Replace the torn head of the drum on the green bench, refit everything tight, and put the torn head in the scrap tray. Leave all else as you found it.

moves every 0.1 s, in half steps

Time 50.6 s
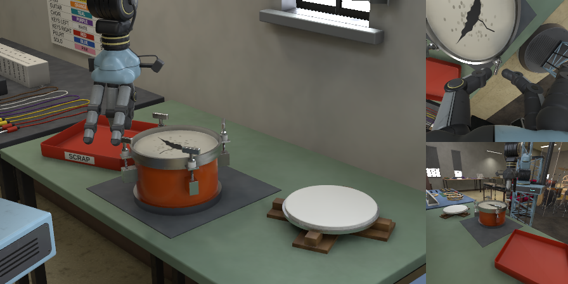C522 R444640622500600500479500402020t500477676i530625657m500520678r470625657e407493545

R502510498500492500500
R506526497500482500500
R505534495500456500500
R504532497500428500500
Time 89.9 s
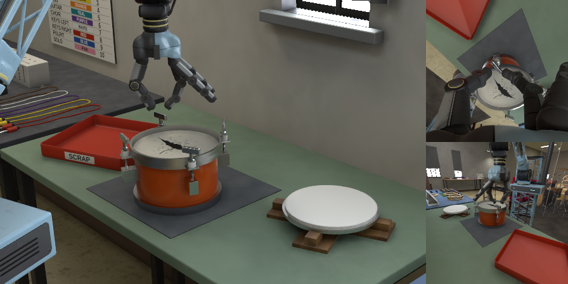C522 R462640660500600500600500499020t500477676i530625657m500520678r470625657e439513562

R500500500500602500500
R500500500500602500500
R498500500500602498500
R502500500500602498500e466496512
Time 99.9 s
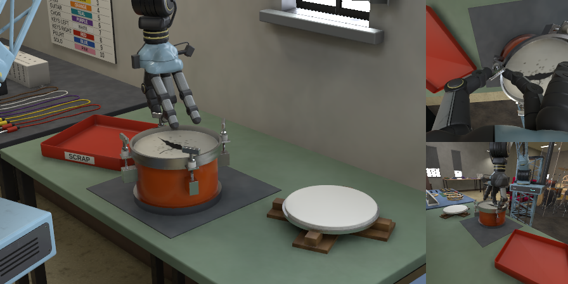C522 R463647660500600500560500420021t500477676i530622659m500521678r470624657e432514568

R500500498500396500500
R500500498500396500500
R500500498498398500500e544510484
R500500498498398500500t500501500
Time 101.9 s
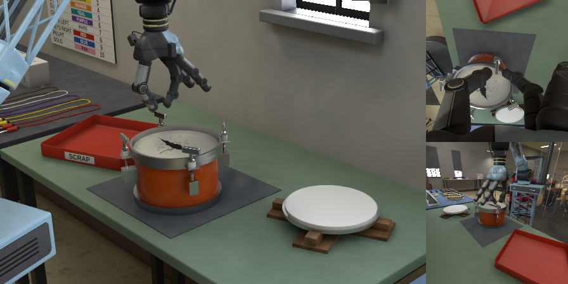C522 R463640659500600500580500561020t500477676i530622659m500521678r470624657e449516559

R500498500500602500500
R500498500502602500500e463488511
R500500500502602500500
R500500500500602500500
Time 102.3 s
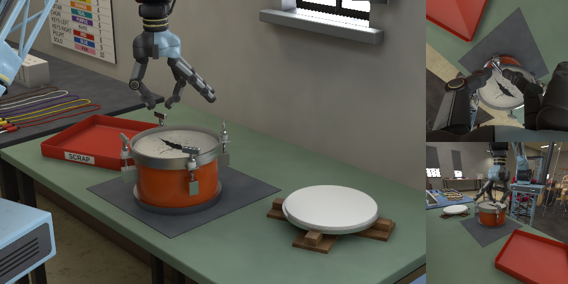C522 R463640660500600500600500494020t500477676i530622659m500521678r470624657e441513561

R498500500500602500500
R498500502500602500500e466494514
R500500500500602500500
R502498500500602500500
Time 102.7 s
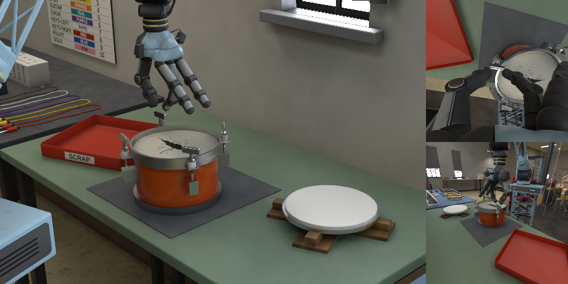C522 R463640660499600500571501430020t500477676i530622659m500521678r470624657e434512564

R500500500500600498500
R498500500500600498500
R500508498500596500500e472500515
R500518498500588500500e479506518
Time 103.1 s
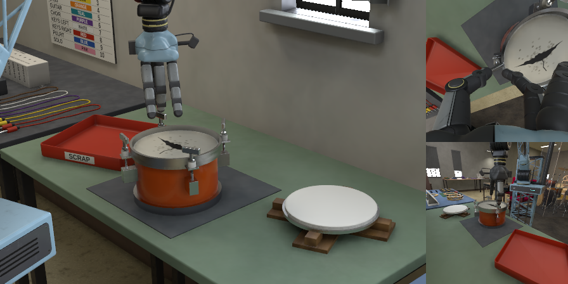C522 R462640660500600500509500400020t500477676i530622659m500521678r470624657e426511567

R502528500500580500500e476510523
R498520502500556500500e475508521
R500508500e486504511
R502500498
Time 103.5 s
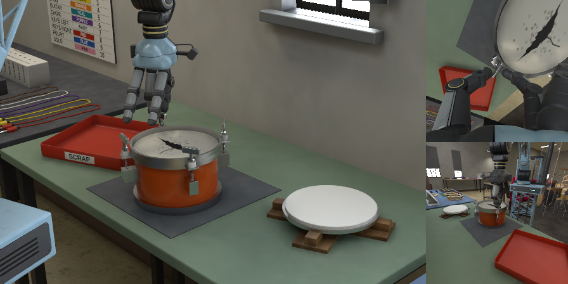C522 R462644660500600500470500405020t500477676i530622659m500521678r470624657e422512571

hold
hold
hold
R500510500500462500500
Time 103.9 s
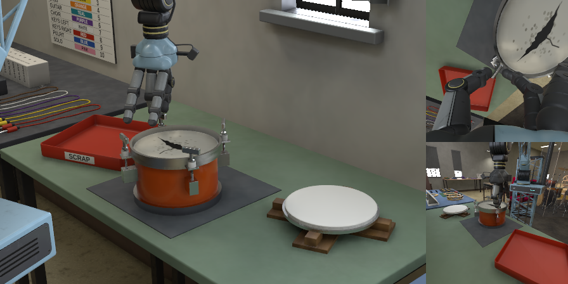C522 R463644660500600500470500405020t500477676i530622659m500521678r470624657e422512571

R500520500500422500500
R502518500500400500500
R502506498500398500500e542504486
R500500498500396500500t500500499
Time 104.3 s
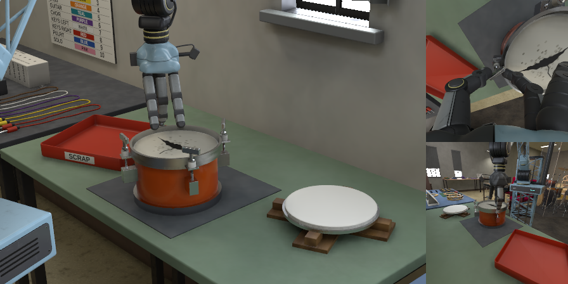C522 R463647660500600500530500404021t500477677i530622659m500521678r470624657e428513569

R500502500500396500500
R500500500500396500500
R500500498500396500500e543506482
R500500498500396500500
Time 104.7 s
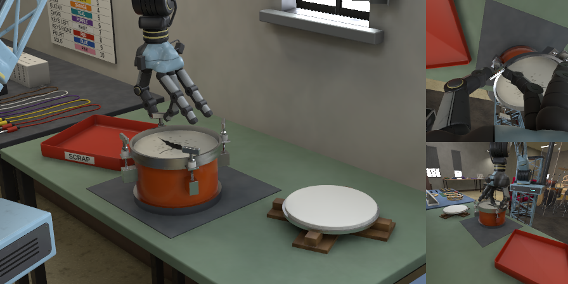C522 R462647660500600500586500448021t500476676i530622659m500521678r470624657e436514566

R500500498500396500500
R500500498500398500500
R502500498498398500500t500502500e544512484
R502500498498396500500
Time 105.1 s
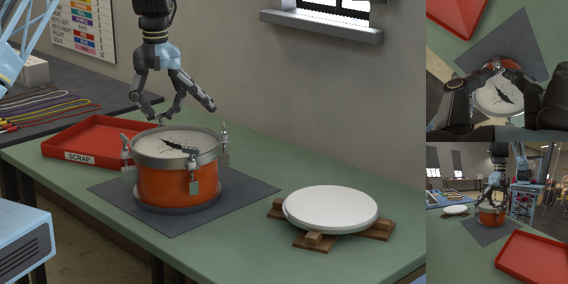C522 R462647660500600500598500518021t500476676i530622659m500521678r470624657e444516563

R502500500500396500500
R500500500500396502500
R502500500500398500500t500502499e546520483
R502500500500398500500
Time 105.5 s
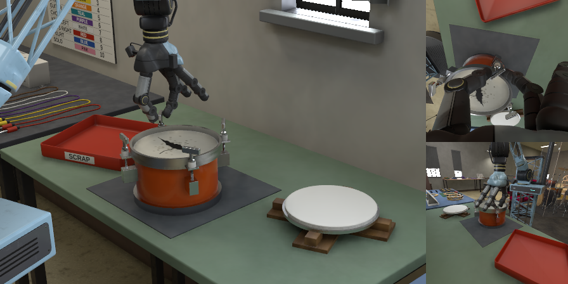C522 R462647660500600500569500573021t500477676i530622659m500521678r470624657e452519560

R502500498500398500500
R502500500498398500500
R502496500498430500500
R502484500500502500500e501496494
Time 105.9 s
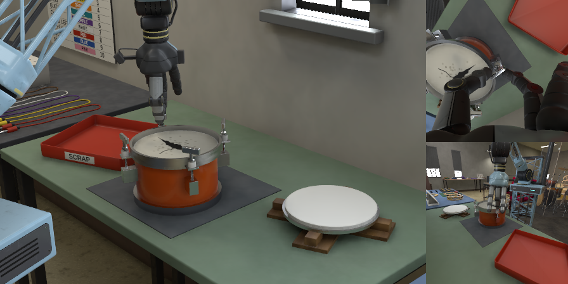C522 R462646660500600500502500600020t500477676i530622659m500521678r470624657e459523557

R500472500500568500500e473476499
R500466500500600500500e458468502
R498468502500604500500t500500501
R498480500500602500500
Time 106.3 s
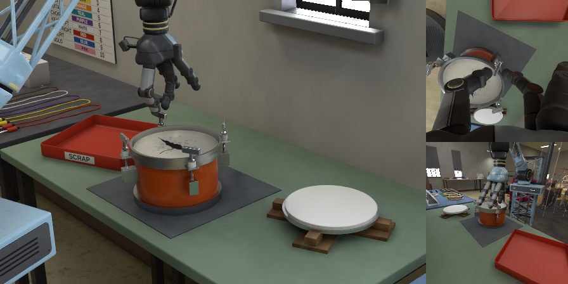C522 R463641659500600500555500583019t500478675i530622659m500521678r470624657e453518558

R498490500502602500500
R500498500500602500500t500499500
R500498500500602500500e466488512
R500500500500602500500
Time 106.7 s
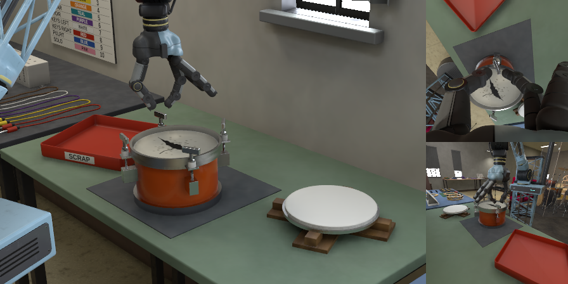C522 R463639660500600500596500527020t500477676i530622659m500521678r470624657e444514560

R500500498500602500500
R500500500500602500500
R500500500500602500500
R500500500500602500500e466494512
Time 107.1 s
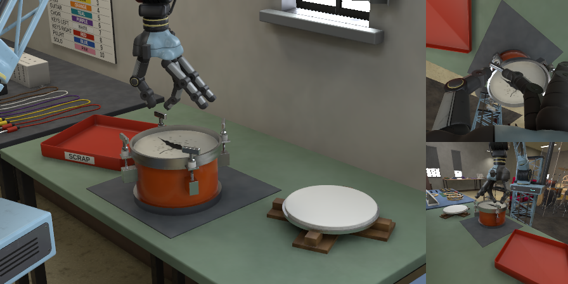C522 R463640660499600500590500457020t500477676i530622659m500521678r470624657e437512563

R498498500500602498500
R500498500500602498500
R500500500500600500500
R500500500500600500500e470498512
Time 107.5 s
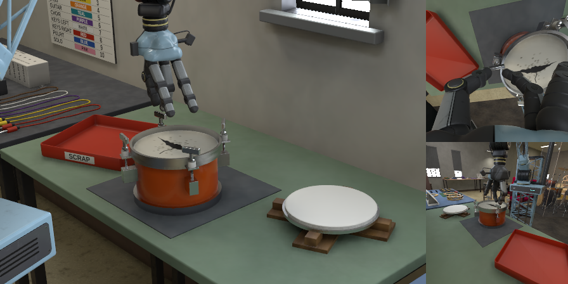C522 R462640660500600500541500409020t500477676i530622659m500521678r470624657e429511566

R500508500500596500500
R500520500500588500500
R500530500500574500500
R500530500500516498500
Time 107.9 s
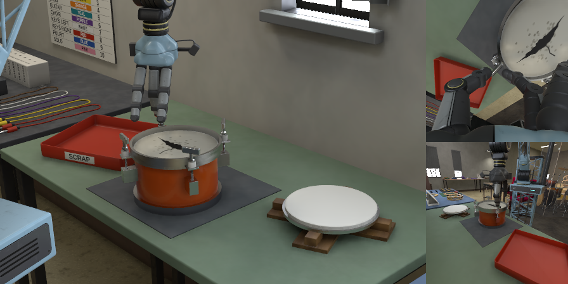C522 R463643660499600500480500402020t500477676i530622659m500521678r470624657e424512569

R500526500500450498500
R502518498500408500500
R502508498500396500500
R500502500500394500500
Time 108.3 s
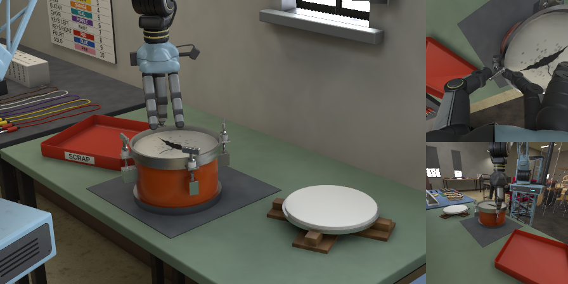C522 R463647660500600500528500404021t500476676i530622659m500521678r470624657e429513569

R498500500500396500500t500501500
R500500500500396500500
R500500498500396500500e543506482
R500500498500396500500t500502500
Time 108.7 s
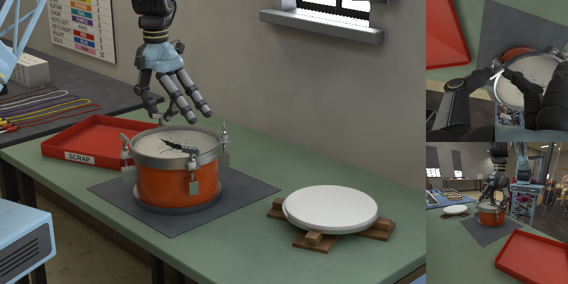C522 R462647660500600500585500447021t500476676i530622659m500521678r470624657e436514566

R502500498500398500500
R500500498500398500500
R500500498498396500500t500502499e544512486
R502500500498396500500
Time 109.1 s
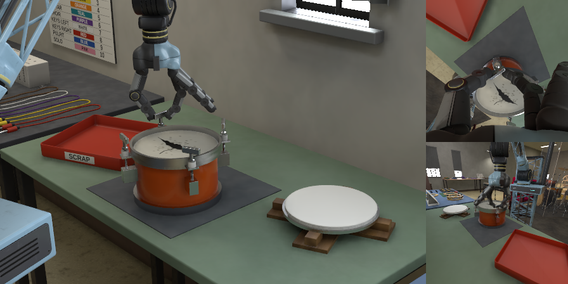C522 R462647660500600500599500516021t500477676i530622659m500521678r470624657e444516563

R502500500500396500500
R502500500500398502500
R502500498500398500500t500502499e546518483
R502500500500398500500
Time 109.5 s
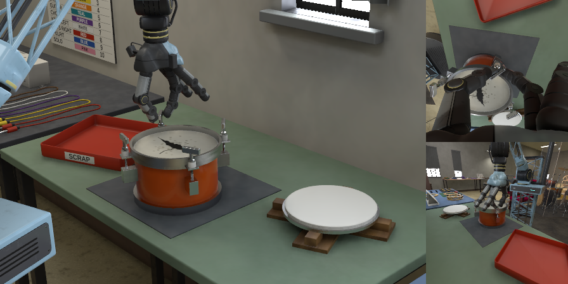C522 R462647660500600500570500571021t500477676i530622659m500521678r470624657e452519560

R502498500500398500500
R502500500498398500500
R502496500498422500500
R500484500500494500500e505498493
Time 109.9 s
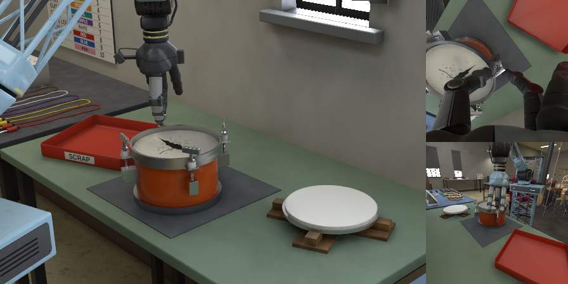C522 R463646660500600500502500600020t500477676i530622659m500521678r470624657e459523557

R500474500500564500500
R500468500500598500500
R500468500500604500500
R498476500502602500500t500499501
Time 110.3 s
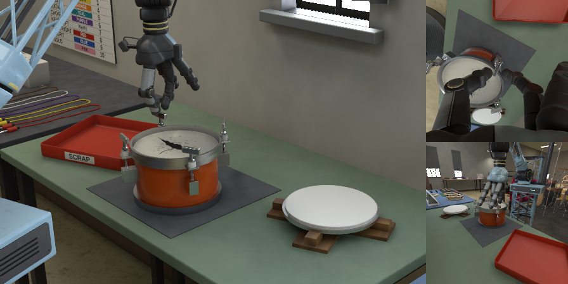C522 R463641659500600500554500584019t500478675i530622659m500521678r470624657e453518558

R500488500502602500500e461480507
R498498500500602500500e465488510
R500500500500602500500
R498500500500602500500
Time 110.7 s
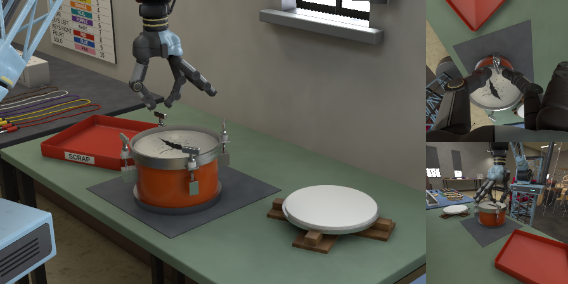C522 R463640660500600500596500529020t500477676i530622659m500521678r470624657e445514560

R500500500500602500500
R502500500500602500500
R500500500500602500500e466492512
R498500500500602500500
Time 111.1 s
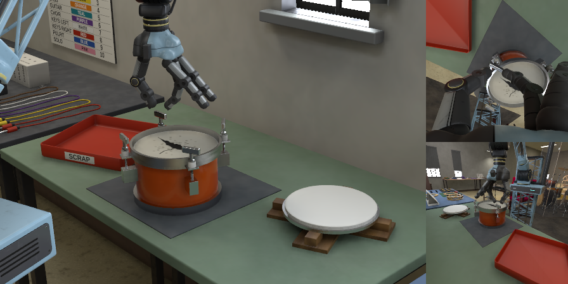C522 R463640660500600500591500459020t500477676i530622659m500521678r470624657e437512563

R500500500500602500500
R500500500500600500500
R500498500500600498500e466494512
R500498500500602498500
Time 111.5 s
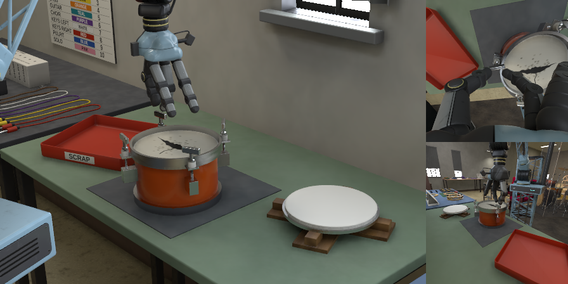C522 R462639660500600500543500410020t500477676i530622659m500521678r470624657e430511566

R500508500500598500500
R498520500500588500500
R500528500500580500500
R500520500500554500500
